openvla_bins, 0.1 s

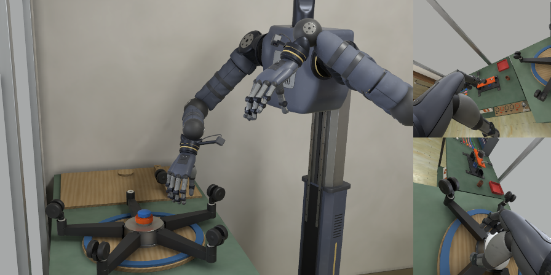R -64 189 1679, 2 96 28, -37 27 -89, 56, tips 15 11 124, 21 82 125, 4 83 125, -13 83 122, -27 86 109. L 153 -65 1320, -2 96 27, 86 -13 50, 96, tips 15 12 123, 21 -106 124, 4 -106 125, -13 -107 122, -28 -104 102. Base. Camera 796, 2 -96 -27

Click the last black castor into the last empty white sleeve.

119 123 148 128 120 126 150 128 128 128 128 128 128 128 128 128 128 128 128 128 128 128 128 128 128 128 128 128 255 128 128 128 128 128 128 128 128 128 128 128 128 128 128 128 128 128 128
